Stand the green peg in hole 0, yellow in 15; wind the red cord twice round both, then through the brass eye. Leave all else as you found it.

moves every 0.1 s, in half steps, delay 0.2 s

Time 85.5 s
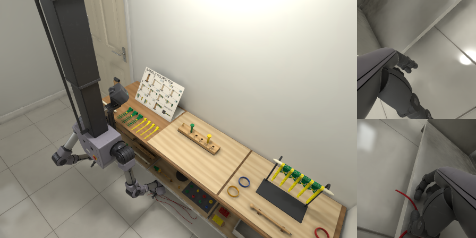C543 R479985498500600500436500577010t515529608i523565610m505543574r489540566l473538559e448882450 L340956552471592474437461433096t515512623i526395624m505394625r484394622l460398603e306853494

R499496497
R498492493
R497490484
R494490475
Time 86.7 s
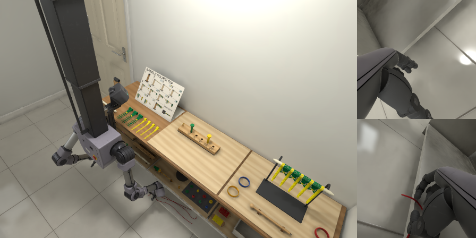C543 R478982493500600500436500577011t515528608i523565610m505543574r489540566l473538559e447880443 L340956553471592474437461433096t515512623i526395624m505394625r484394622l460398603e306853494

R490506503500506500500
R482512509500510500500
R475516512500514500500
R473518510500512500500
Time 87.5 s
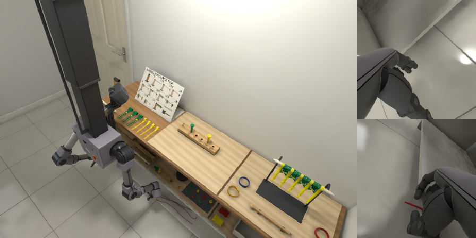C543 R472987495499600500445499583011t515528608i523565610m505543574r489540566l473538559e442881445 L340956552471592474437461433096t515512623i526395624m505394625r484394622l460398603e306853494

hold
hold
Rt500502500i500498499
Rt500505500i500495499
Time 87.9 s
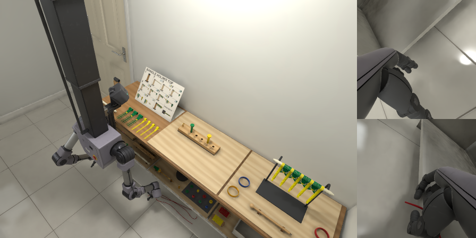C543 R472988495499600500445499583011t515528608i523565610m505543574r489540566l473538559e442882446 L340956552471592474437461433096t515512623i526395624m505394625r484394622l460398603e306853494

Ri500495500
Ri500496500
Rt500502500i500496500
Ri500495500
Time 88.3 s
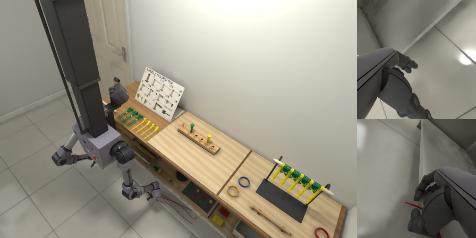C543 R472988495499600500445499583004t516533608i522560609m505543574r489540566l473538559e442881446 L340956552471592474437461433096t515512623i526395624m505394625r484394622l460398603e306853494

Rt500502500
Rt500503500i500495500
Rt500503500i500495500
Rt500504500i500495500
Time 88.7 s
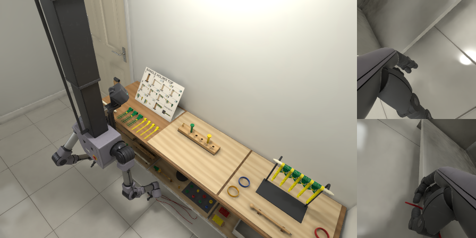C543 R472988495499600500445499583000t516535608i522555609m505543574r489540566l473538559e442881446 L340956552471592474437461433096t515512623i526395624m505394625r484394622l460398603e306853494

Rt500504500
Rt500504500i500495499
Rt500504500
Rt500504500i500496499
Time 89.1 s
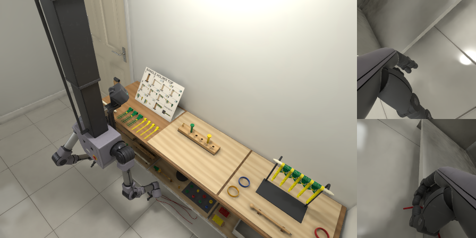C543 R472988495499600500445499583000t516539609i521550610m505543574r489540566l473538559e442881446 L340956552471592474437461433096t515512623i526395624m505394625r484394622l460398603e306853494

Rt500505500
Rt501506499i500497498
Rt501506499
Rt501503498i500498498
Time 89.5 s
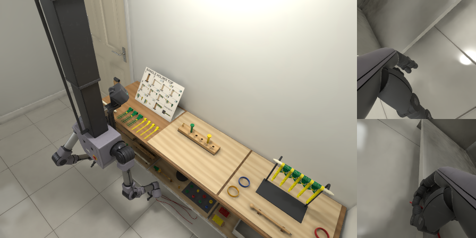C543 R472988495499600500445499583000t515541610i521550610m505543574r489540566l473538559e442881446 L340956552471592474437461433096t515512623i526395624m505394625r484394622l460398603e306853494

Rt501505497i500495497m500500498r500500498l500500499
Rt501506496i499494496m500500497r500500497l500500497
Rm500500497
Rm500500497r500500497
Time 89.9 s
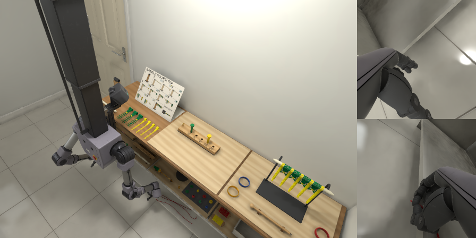C543 R472988495499600500445499583000t515541609i521550610m505543573r489540566l473538559e442881446 L340956552471592474437461433096t515512623i526395624m505394625r484394622l460398603e306853494

Rm500500497r500500497l500500498
Rm500500497l500500498
Rm500500497r500500497l500500498
Rm500500497r500500497l500501498
Rm500500497
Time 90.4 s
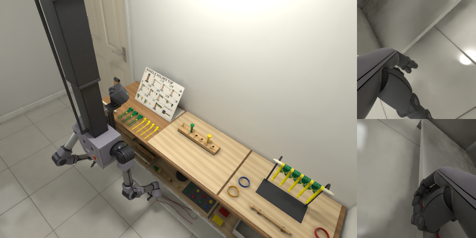C543 R472988495499600500445499583000t514542609i521550610m505543569r489540561l473538555e442881446 L340956552471592474437461433096t515512623i526395624m505394625r484394622l460398603e306853494

Rr500501498
Rm500501498l500501499
Rr500501499
Rr500501499
hold
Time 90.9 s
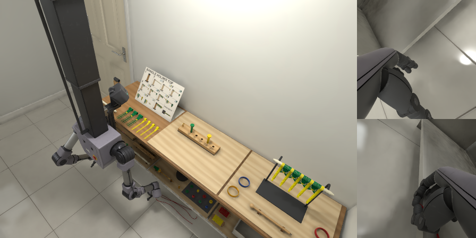C543 R472988495499600500445499583000t514542609i521550610m505545564r488542557l472540552e442881446 L340956552471592474437461433096t515512623i526395624m505394625r484394622l460398603e306853494

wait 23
Rt502505498
Rt501499498i500501498m500499503r500499503l500499502
Rt501490500i501511500m500500506r500499505l500498505
Rt501486500i502516500m500500506r500500507l501498506
Rm500500506r500499506l500499505
Rm500499505r500499505
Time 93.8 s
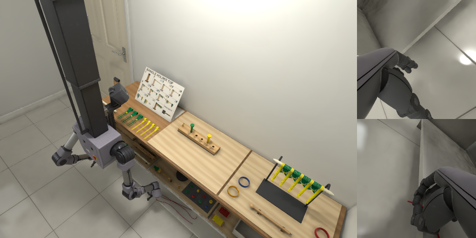C543 R472988495499600500445499583000t515537608i522555609m505544568r488541561l473538555e442881446 L340956552471592474437461433096t515512623i526395624m505394625r484394622l460398603e306853494

hold
hold
hold
hold
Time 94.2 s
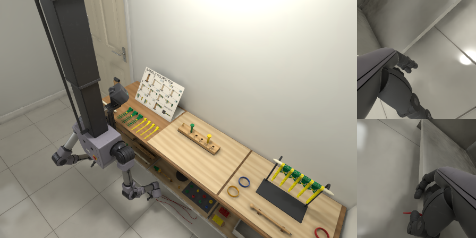C543 R472988495499600500445499583012t515528609i523566610m505543574r489540566l473538559e442881446 L340956552471592474437461433096t515512623i526395624m505394625r484394622l460398603e306853494

hold
hold
R500498500
R500494500
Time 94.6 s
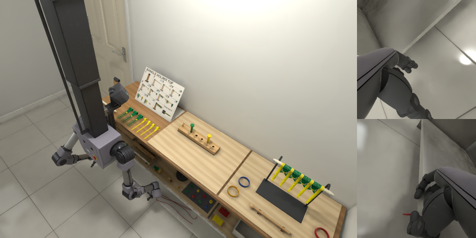C543 R472988495499600500445499583012t515527609i523566610m505543574r489540566l473538559e442881446 L340956552471592474437461433096t515512623i526395624m505394625r484394622l460398603e306853494

R503488497
R505486493
R510484491
R510486489
